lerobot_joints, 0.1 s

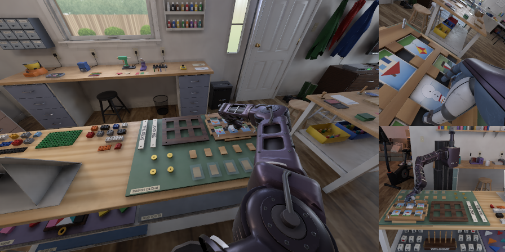R joints 84 72 -114 60 62 -70 128, 406 -643 37, 18 -11 -98, -51 -86 0, 43, tips 13 1 105, 12 76 105, 5 37 57, -8 35 51, -18 34 46. Torso joints 635. Base. Camera 116 -57 565, 59 -48 -66, -63 -77 0
{"j1.pos": 83.8, "j2.pos": 71.6, "j3.pos": -114.2, "j4.pos": 60.2, "j5.pos": 62.3, "j6.pos": -69.7, "j7.pos": 127.6, "grip.pos": 53, "thumb_x.pos": 12.6, "thumb_y.pos": 1.1, "thumb_z.pos": 104.9, "index_x.pos": 12.3, "index_y.pos": 76.2, "index_z.pos": 105.4, "middle_x.pos": 5.1, "middle_y.pos": 36.5, "middle_z.pos": 57.2, "ring_x.pos": -8.1, "ring_y.pos": 34.5, "ring_z.pos": 51.2, "little_x.pos": -18.1, "little_y.pos": 33.8, "little_z.pos": 46.2, "t1.pos": 635.4, "forward.pos": 0.0, "left.pos": 0.0, "turn_left.pos": 0.0}

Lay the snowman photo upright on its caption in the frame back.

{"j1.pos": 88.0, "j2.pos": 75.5, "j3.pos": -112.9, "j4.pos": 65.5, "j5.pos": 59.8, "j6.pos": -74.2, "j7.pos": 126.5, "grip.pos": 53, "thumb_x.pos": 12.6, "thumb_y.pos": 0.9, "thumb_z.pos": 104.9, "index_x.pos": 12.3, "index_y.pos": 76.4, "index_z.pos": 105.4, "middle_x.pos": 5.1, "middle_y.pos": 36.5, "middle_z.pos": 59.7, "ring_x.pos": -8.1, "ring_y.pos": 34.5, "ring_z.pos": 52.7, "little_x.pos": -18.1, "little_y.pos": 33.3, "little_z.pos": 47.7, "t1.pos": 635.4, "forward.pos": 0.0, "left.pos": -0.1, "turn_left.pos": 0.0}
